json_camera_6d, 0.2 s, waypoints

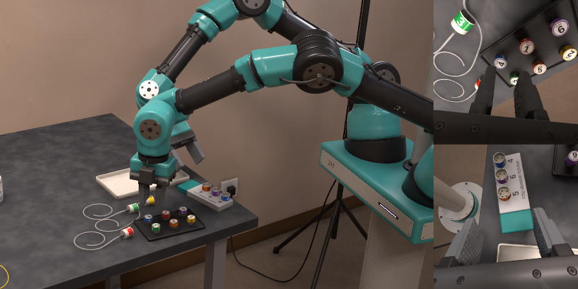R -75 44 1836, 51 83 -20, -69 27 -67, 66. L -151 124 1639, -6 91 41, 96 17 -23, 27. Camera 875, 5 -91 -41
{"right": {"position": [-0.075, 0.044, 1.836], "rotation": [0.504, -0.483, -0.716, -0.694, 0.267, -0.669], "gripper": 0.066}, "left": {"position": [-0.151, 0.124, 1.639], "rotation": [0.280, -0.380, 0.881, 0.958, 0.169, -0.232], "gripper": 0.027}}

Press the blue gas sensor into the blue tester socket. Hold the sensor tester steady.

{"right": {"position": [-0.078, 0.052, 1.837], "rotation": [0.505, -0.482, -0.716, -0.693, 0.267, -0.669], "gripper": 0.066}, "left": {"position": [-0.153, 0.133, 1.643], "rotation": [0.281, -0.380, 0.881, 0.958, 0.170, -0.232], "gripper": 0.027}}
